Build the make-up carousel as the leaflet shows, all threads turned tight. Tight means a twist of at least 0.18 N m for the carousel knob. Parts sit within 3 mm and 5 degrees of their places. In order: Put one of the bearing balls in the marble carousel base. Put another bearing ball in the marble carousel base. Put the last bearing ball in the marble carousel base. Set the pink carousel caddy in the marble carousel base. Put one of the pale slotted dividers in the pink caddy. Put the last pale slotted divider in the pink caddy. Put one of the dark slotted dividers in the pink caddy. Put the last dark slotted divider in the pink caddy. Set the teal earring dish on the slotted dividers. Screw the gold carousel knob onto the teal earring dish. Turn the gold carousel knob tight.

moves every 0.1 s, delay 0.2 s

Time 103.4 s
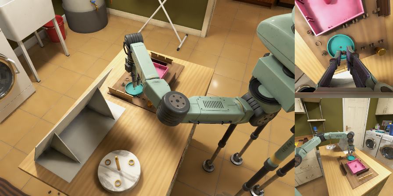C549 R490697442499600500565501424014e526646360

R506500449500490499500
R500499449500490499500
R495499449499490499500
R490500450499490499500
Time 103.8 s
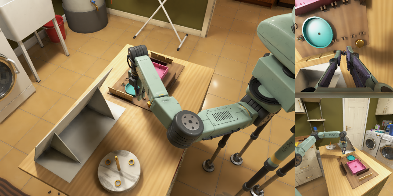C549 R493697420500600501576501435014e534646340

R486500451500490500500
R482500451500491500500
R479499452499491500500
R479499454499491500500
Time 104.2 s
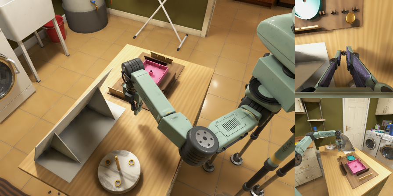C549 R488697401500600501584501446014e541646330

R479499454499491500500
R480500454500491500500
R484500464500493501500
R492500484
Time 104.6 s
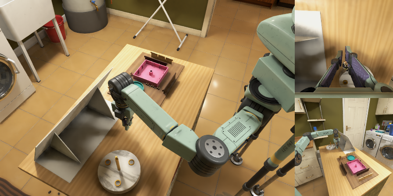C549 R479696380501600500590500457008e547647323

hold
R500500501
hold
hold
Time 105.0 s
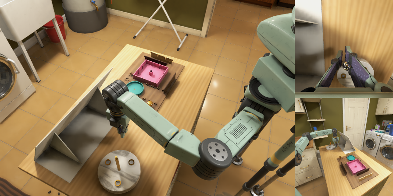C549 R476696374500600500592500461008e549647321

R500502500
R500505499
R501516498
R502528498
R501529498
